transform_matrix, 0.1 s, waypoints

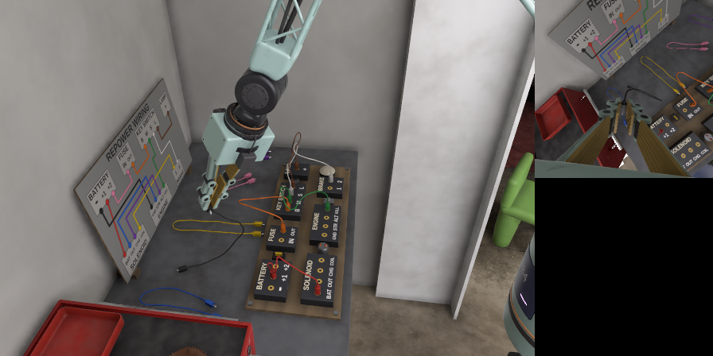R 850 -62 321, 44 -3 -90, -69 -65 -31, 13. Base. Camera 528 738 1027, 17 -77 -61, -98 -18 -6
matrix: 0.576 -0.691 0.437 0.850 -0.757 -0.652 -0.034 -0.062 0.308 -0.311 -0.899 0.321; gripper: 0.013
base: 0.000 0.000 0.000

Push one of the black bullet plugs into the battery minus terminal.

matrix: 0.506 -0.739 0.445 0.834 -0.806 -0.589 -0.062 -0.060 0.308 -0.327 -0.893 0.296; gripper: 0.000
base: 0.000 0.000 0.001
